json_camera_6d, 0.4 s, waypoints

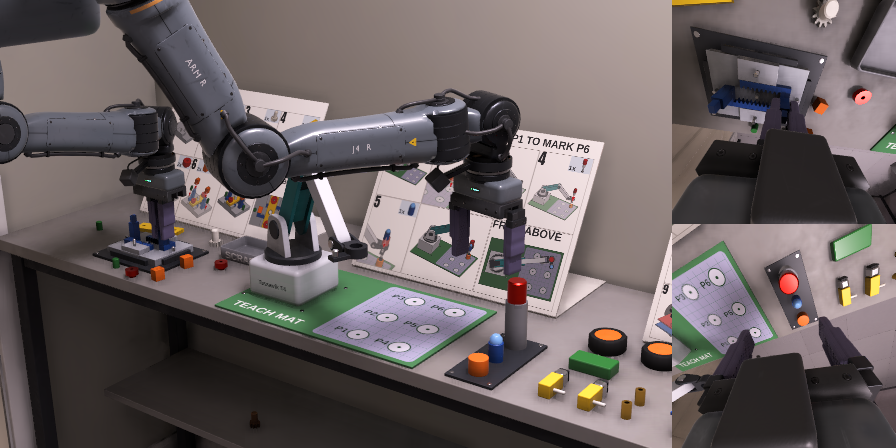R 221 47 1581, 3 94 33, 63 24 -74, 94. L -330 14 2042, 3 94 33, 79 18 -59, 13. Base. Camera 732, -3 -94 -33
{"right": {"position": [0.221, 0.047, 1.581], "rotation": [0.774, -0.226, 0.592, 0.633, 0.239, -0.736], "gripper": 0.094}, "left": {"position": [-0.330, 0.014, 2.042], "rotation": [0.616, -0.275, 0.738, 0.787, 0.185, -0.589], "gripper": 0.013}, "base": [0.000, 0.000, 0.000]}

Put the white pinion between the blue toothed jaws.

{"right": {"position": [0.221, 0.047, 1.581], "rotation": [0.774, -0.227, 0.592, 0.633, 0.239, -0.737], "gripper": 0.094}, "left": {"position": [-0.330, 0.014, 2.041], "rotation": [0.617, -0.274, 0.737, 0.786, 0.183, -0.590], "gripper": 0.030}, "base": [0.000, 0.000, 0.000]}
